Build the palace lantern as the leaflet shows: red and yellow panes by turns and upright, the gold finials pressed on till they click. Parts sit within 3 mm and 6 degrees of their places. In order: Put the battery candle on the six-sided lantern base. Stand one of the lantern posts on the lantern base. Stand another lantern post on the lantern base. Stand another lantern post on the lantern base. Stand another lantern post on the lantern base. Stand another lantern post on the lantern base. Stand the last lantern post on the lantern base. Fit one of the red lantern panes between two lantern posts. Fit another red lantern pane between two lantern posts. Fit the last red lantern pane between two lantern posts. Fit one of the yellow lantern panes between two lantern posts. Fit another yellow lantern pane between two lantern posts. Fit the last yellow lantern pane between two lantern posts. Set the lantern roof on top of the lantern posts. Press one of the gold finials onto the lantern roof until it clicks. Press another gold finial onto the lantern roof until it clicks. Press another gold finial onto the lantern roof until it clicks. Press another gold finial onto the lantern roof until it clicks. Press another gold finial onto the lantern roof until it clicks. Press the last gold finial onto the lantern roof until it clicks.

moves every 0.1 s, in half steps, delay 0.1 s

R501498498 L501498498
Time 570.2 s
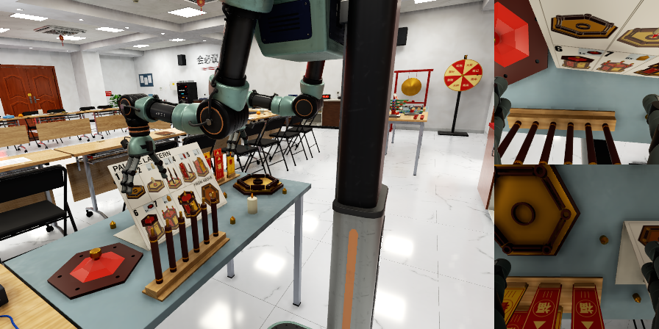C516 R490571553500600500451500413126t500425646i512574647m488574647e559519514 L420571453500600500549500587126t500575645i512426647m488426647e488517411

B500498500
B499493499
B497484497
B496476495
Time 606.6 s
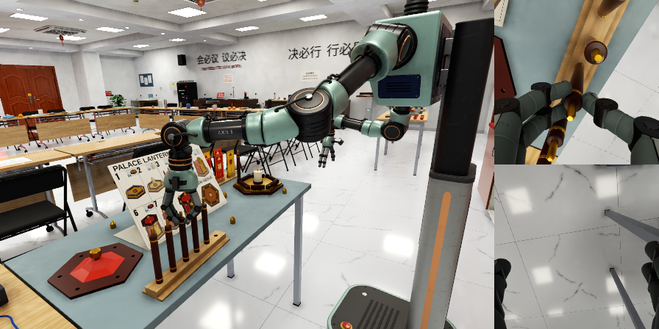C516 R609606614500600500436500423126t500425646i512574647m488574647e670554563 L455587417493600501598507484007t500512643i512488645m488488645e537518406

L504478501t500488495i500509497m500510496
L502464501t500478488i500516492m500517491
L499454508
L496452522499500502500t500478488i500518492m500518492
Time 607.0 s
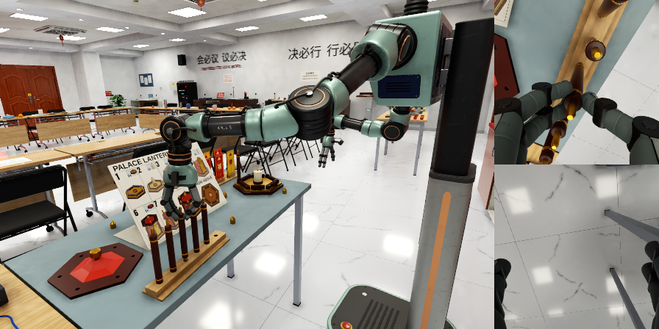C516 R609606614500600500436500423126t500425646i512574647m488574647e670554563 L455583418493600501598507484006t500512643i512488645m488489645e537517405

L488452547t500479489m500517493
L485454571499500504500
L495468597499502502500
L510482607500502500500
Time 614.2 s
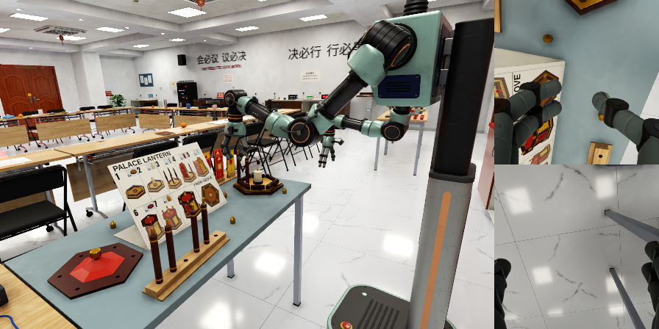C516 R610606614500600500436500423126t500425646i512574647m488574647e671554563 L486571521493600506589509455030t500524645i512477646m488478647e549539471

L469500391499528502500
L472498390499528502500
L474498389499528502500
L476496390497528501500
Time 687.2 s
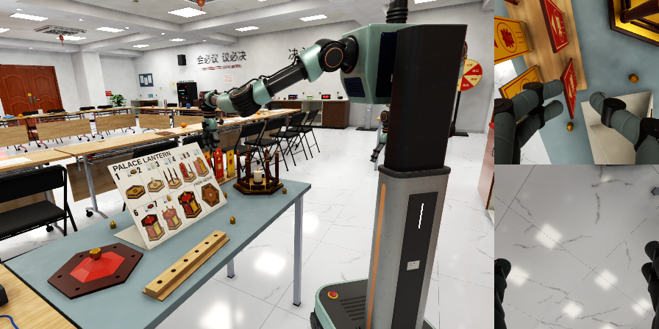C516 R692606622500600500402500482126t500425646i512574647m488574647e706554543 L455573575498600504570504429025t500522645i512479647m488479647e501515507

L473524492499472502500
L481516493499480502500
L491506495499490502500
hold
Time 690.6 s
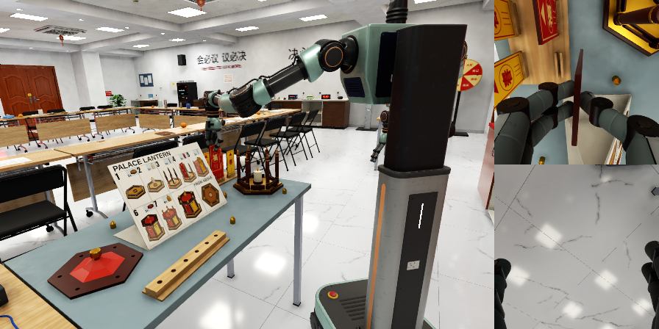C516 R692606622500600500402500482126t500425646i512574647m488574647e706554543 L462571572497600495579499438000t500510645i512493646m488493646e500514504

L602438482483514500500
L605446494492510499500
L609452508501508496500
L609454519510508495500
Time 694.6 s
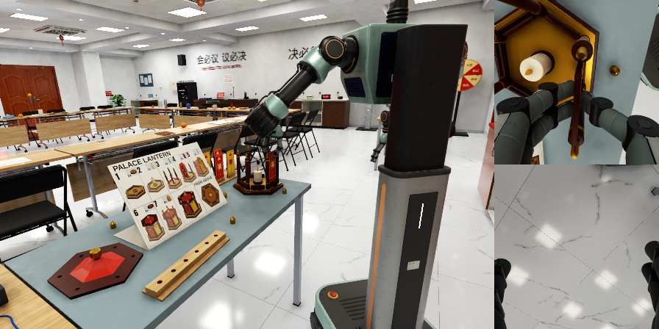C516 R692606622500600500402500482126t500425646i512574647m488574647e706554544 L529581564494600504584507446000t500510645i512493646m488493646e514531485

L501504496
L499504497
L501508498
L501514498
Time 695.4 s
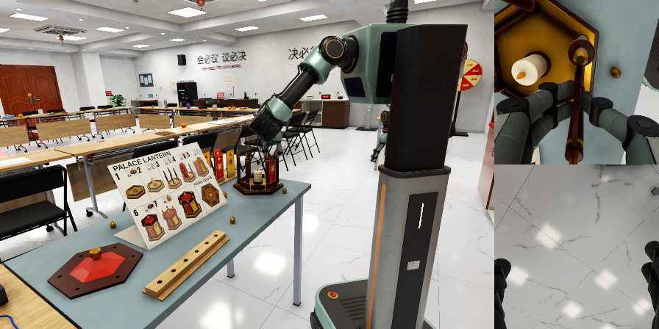C516 R692606622500600500402500482126t500425646i512574647m488574647e706554544 L529587564496600503584506446000t500510645i512493646m488493646e517534484

hold
L501500498t500493497i500505498m500505498
L501498498t500499500i500501500m500501500
Lt500502500i500499500m500499500
Lt500503500i500497500m500497500
hold
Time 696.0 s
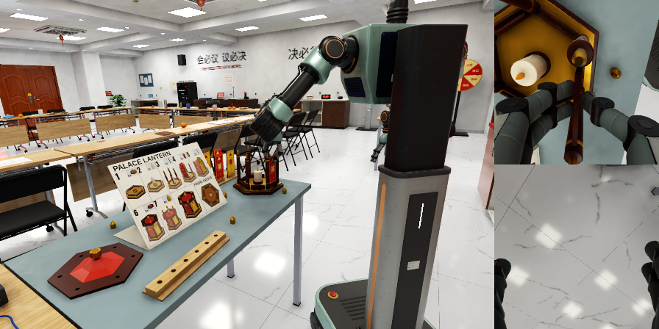C516 R692606622500600500402500482126t500425646i512574647m488574647e706554544 L529587564495600503584506446002t500511645i512492647m488492647e518534484

hold
Li500498500m500498500
Lm500498500
L501494498t500504500i500495500m500495500
L501472498t500507500i500492500m500492500
L501450498i500493500
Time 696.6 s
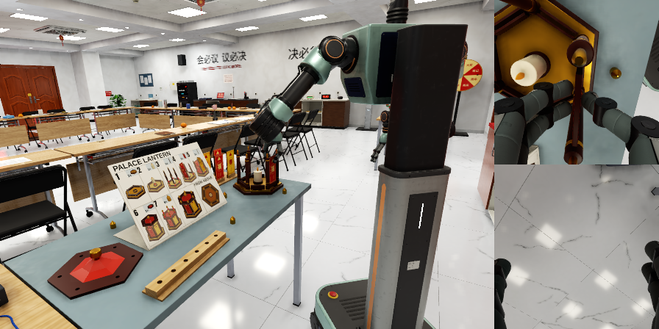C516 R692606622500600500402500482126t500425646i512574647m488574647e706554544 L529587564496600503584506446009t500514645i512488647m488488646e518534483

L500442500499502502500
L497448501500506500500
L493462506500516500500
L490476509498526499500
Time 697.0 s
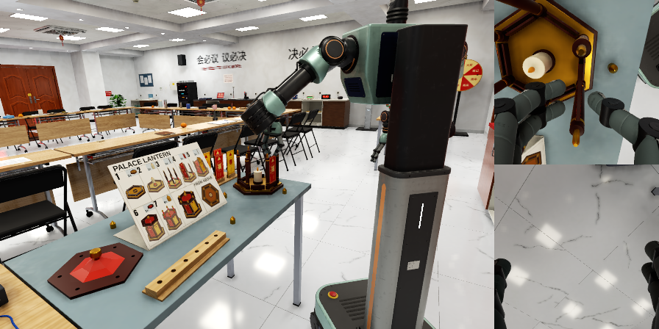C516 R692606622500600500402500482126t500425646i512574647m488574647e706554544 L528577564495600504583506444021t500520645i512481647m488481647e510526486

L488486515498534499500
L485490516497538501500
L485490516499540502500
L485492516500540500500
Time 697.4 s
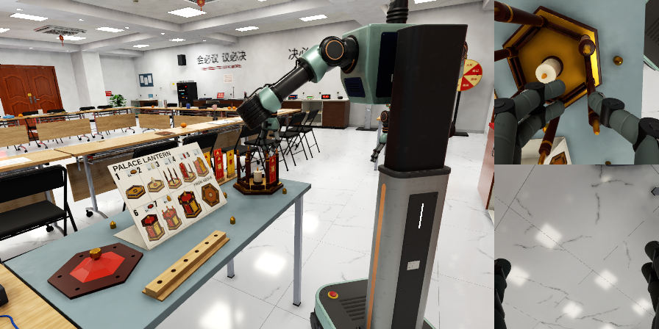C516 R692606622500600500402500482126t500425646i512574647m488574647e706554544 L526573567496600503569505427022t500520645i512481647m488481647e507524489

L483492515500540500500
L482494514498540499500
L482492514500540500500
L483494515500540500500
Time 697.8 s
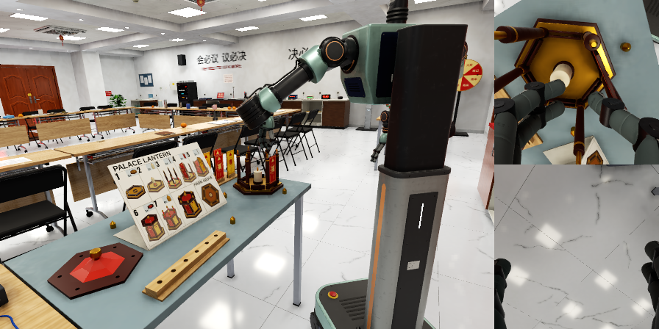C516 R692606622500600500402500482126t500425646i512574647m488574647e706554544 L522572571497600504545505411022t500520645i512481647m488481647e507524491

L483492515500540500500
L484494513500542500500
L482492512500540500500
L482492512500540500500
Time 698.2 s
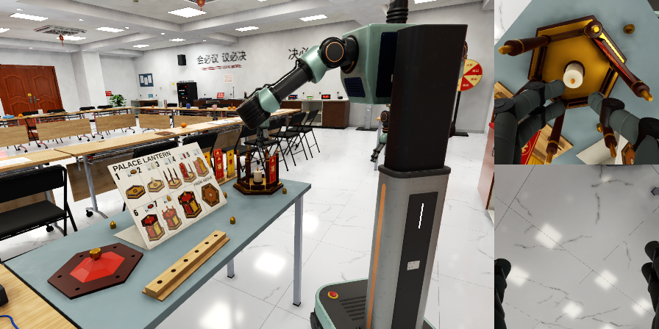C516 R692606622500600500402500482126t500425646i512574647m488574647e706554544 L518571574498600504518504402022t500520645i512481647m488481647e507524494

L482492512500540500500
L482494512500542500500
L483494511500540500500
L483492511500540500500
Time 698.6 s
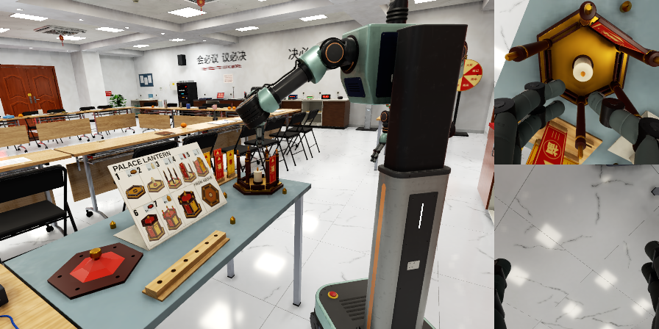C516 R692606622500600500402500482126t500425646i512574647m488574647e706554544 L514570577500600504489504401022t500520645i512481647m488481647e506524496

L481490510500542500500
L480490512500542500500
L481492510501540498500
L483492511501540498500
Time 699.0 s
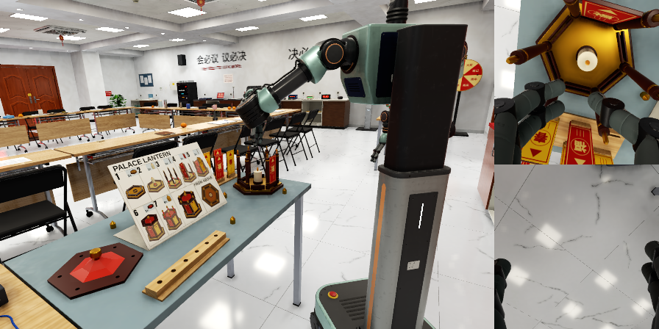C516 R692606622500600500402500482126t500425646i512574647m488574647e706554543 L510568580501600504460504408022t500520645i512481647m488481647e506524499

L481492510500540500500
L481492510502540501500
L482492508502540501500
L482492508503540499500
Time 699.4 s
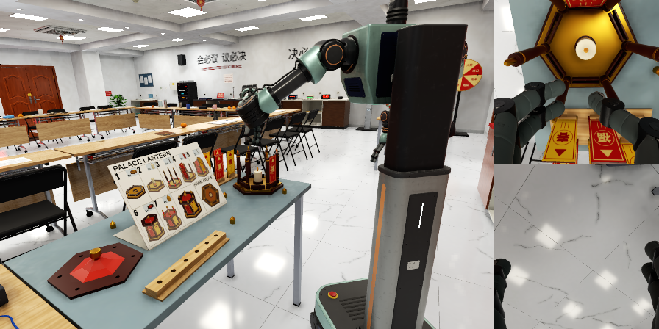C516 R692606622500600500402500482126t500425646i512574647m488574647e706554543 L506567582503600503436505423022t500520645i512481647m488481647e506524502

L482492508501540498500
L482492508501540498500
L487492506500532500500
L492494503502522501500
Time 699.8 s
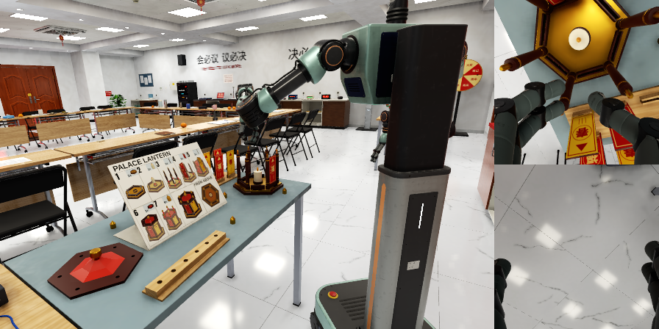C516 R692606622500600500402500482126t500425646i512574647m488574647e706554543 L503566584505600503419506441022t500520645i512481647m488481647e506524505

L497496501502510501500
hold
hold
hold
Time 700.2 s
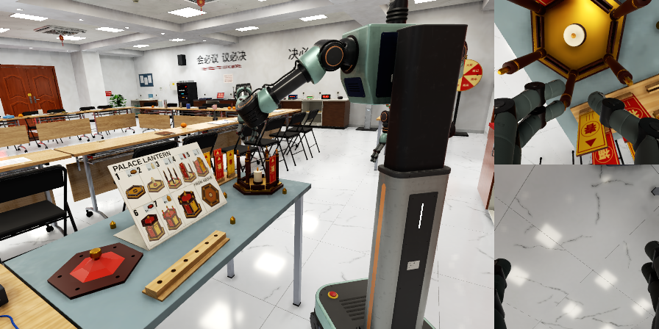C516 R692606622500600500402500482126t500425646i512574647m488574647e706554543 L501566585506600503412506453022t500520645i512481647m488481647e506524506

B499507496
B498520490
B496535483
B495548478
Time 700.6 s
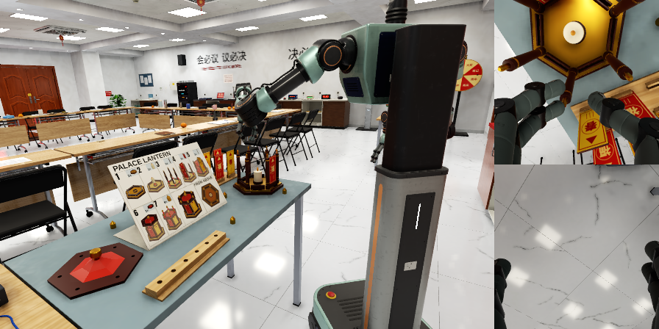C516 R691607620499600500401499484126t500425646i512574647m488574647e704554542 L500565586505600503411506454022t500520645i512481647m488481647e503524506

B495557473
B495564470
B494565469
B494562471
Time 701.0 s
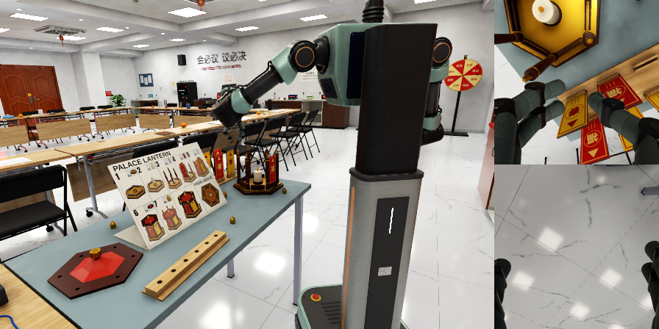C516 R676606608500600500400500492126t500425646i512574647m488574647e685554531 L482566590506600502408506461022t500520645i512481647m488481647e483524510

B495555473
B496545478
B497531484
B498518491
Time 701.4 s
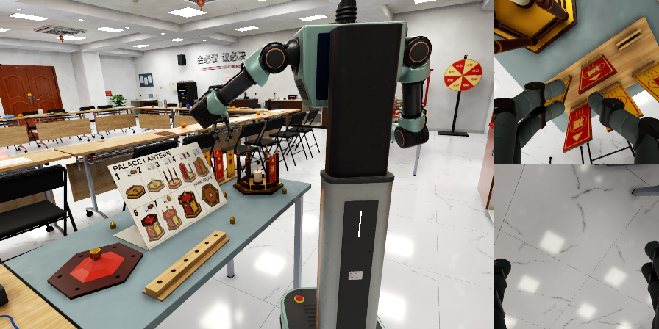C516 R663605600500600500400500498126t500425646i512574647m488574647e666554521 L469566594506600502406507467022t500520645i512481647m488481647e462524516

hold
hold
hold
hold
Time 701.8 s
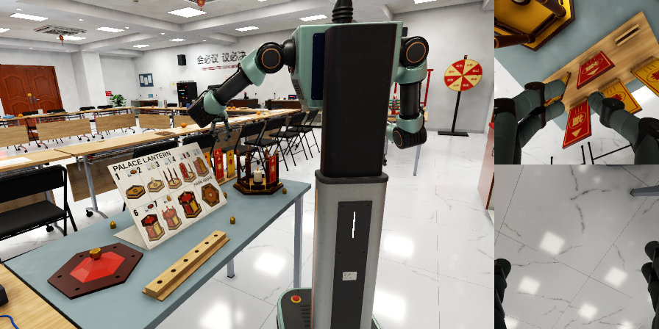C516 R662606599500600500400500500126t500425646i512574647m488574647e662554519 L468565596506600502405506469022t500520645i512481647m488481647e458524517

hold
hold
hold
hold
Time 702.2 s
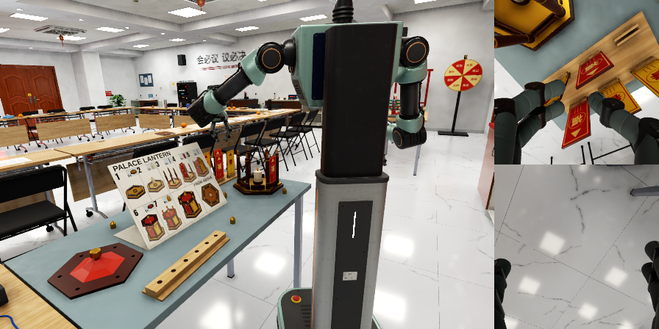C516 R661606599500600500400500500126t500425646i512574647m488574647e662554519 L467566596506600502405506469022t500520645i512481647m488481647e458524517

L503496497
hold
L501498498500498500500t500502500i500498500m500498500
L499500502500492500500
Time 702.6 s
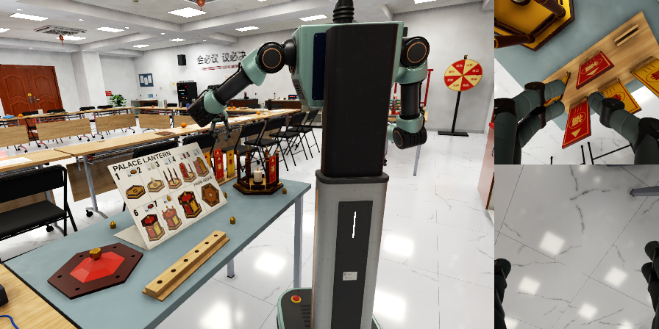C516 R662606598500600500400500500126t500425646i512574647m488574647e662554519 L467566596506600502405506469022t500520645i512481647m488481647e458524517

L497502507500482500500
L495504513500472500500
L495506517500464500500
L495506517500460500500
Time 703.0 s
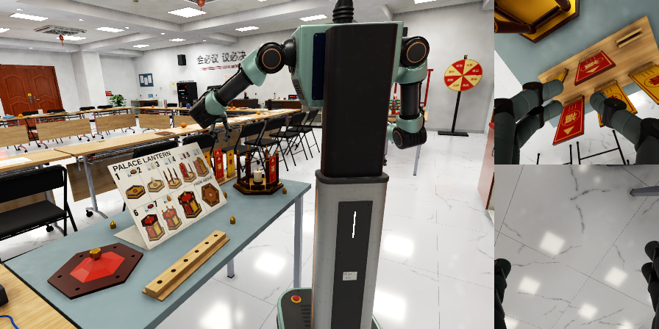C516 R662606598500600500400500500126t500425646i512574647m488574647e662554519 L466567598506600502411506455026t500522645i512479647m488479647e460525518

L495506517500460500500
L493506517502462501500
L493508519502460501500
L493508519500460500500
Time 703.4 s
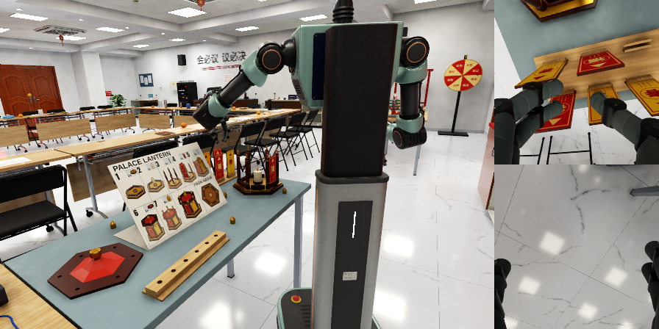C516 R662606599500600500400500500126t500425646i512574647m488574647e662554519 L465568602505600504427506432026t500522645i512479647m488479647e463528522

L495506519500460500500
L495506517499460502500
L493506517499462502500
L493506517500462500500
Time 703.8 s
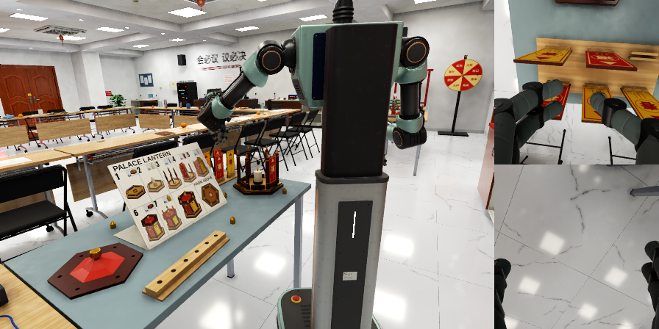C516 R662606599500600500400500500126t500425646i512574647m488574647e662554519 L463570606503600505449506414026t500522645i512479647m488479647e466530526

L493506517500460500500
L495506517500460500500
L495506517500462500500
L495506519500462500500
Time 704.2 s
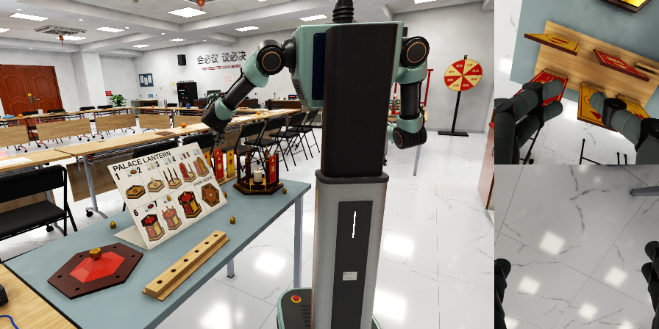C516 R662606599500600500400500500126t500425646i512574647m488574647e662554519 L461572611503600505475506403026t500522645i512479647m488479647e469531530

L495506517500462500500
L495506517499460502500
L495506517499460502500
L495506517500460500500
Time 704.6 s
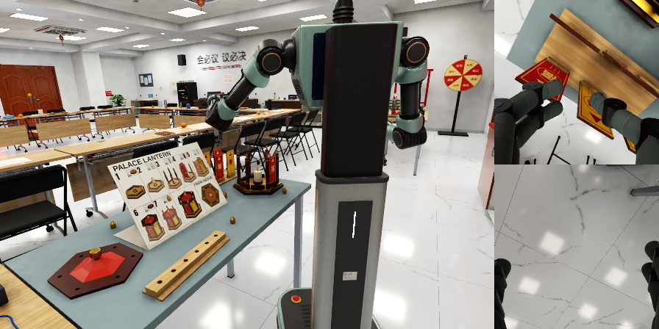C516 R662606599500600500400500500126t500425646i512574647m488574647e662554519 L460574615501600505502505400026t500522645i512479647m488479647e472532534

L495506517500460500500
L495506517500460500500
L495504517500460500500
L496506516499462502500
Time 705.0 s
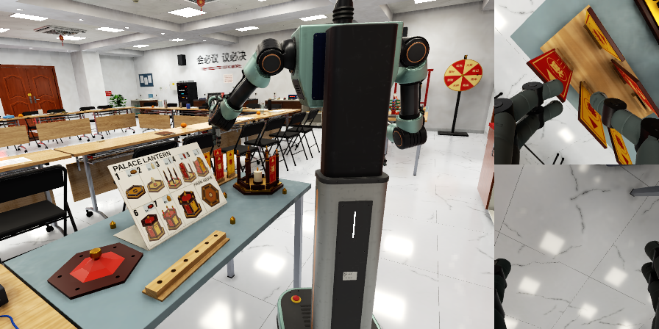C516 R662606599500600500400500500126t500425646i512574647m488574647e662554519 L459576619500600505531504405026t500522645i512479647m488479647e475532539

L496504516499462502500
L496504516500462500500
L495504517502460501500
L496506516499460502500
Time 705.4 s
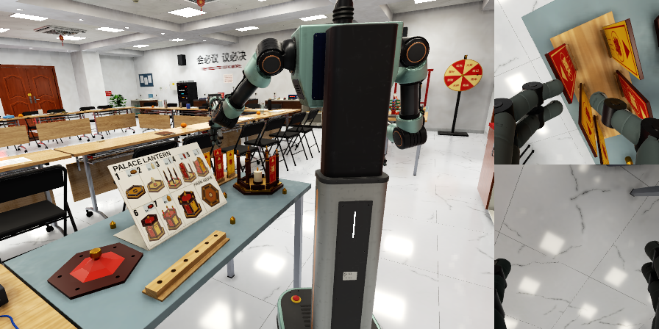C516 R662606599500600500400500500126t500425646i512574647m488574647e662554519 L458577622499600504556504417026t500522645i512479647m488479647e478531543

L496506516499460502500
L498506516500462500500
L499504514502464501500
L498502512502470501500
